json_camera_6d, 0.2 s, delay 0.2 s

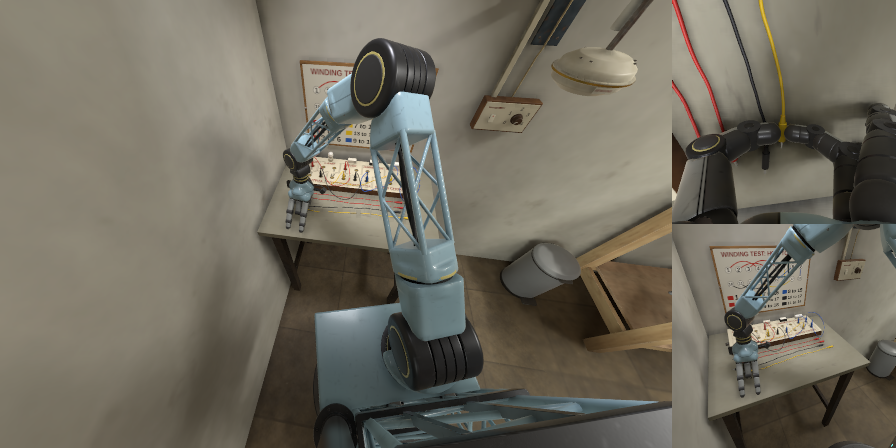R -141 -64 1017, -2 64 77, -30 73 -61, 3, tips 0 -16 155, 30 112 167, 0 10 157, -30 111 167. Base. Camera 787, 0 -59 -81
{"arm": {"position": [-0.141, -0.064, 1.017], "rotation": [0.955, 0.240, -0.176, -0.297, 0.731, -0.615], "gripper": 0.003, "thumb": [0.000, -0.016, 0.155], "index": [0.030, 0.112, 0.167], "middle": [0.000, 0.010, 0.157], "ring": [-0.030, 0.111, 0.167]}, "base": [0.000, 0.000, 0.000]}

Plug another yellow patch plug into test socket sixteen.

{"arm": {"position": [-0.144, -0.066, 1.004], "rotation": [0.955, 0.237, -0.178, -0.296, 0.728, -0.618], "gripper": 0.000, "thumb": [0.000, -0.003, 0.149], "index": [0.030, 0.102, 0.174], "middle": [0.000, -0.009, 0.146], "ring": [-0.030, 0.101, 0.174]}, "base": [0.000, 0.000, 0.000]}
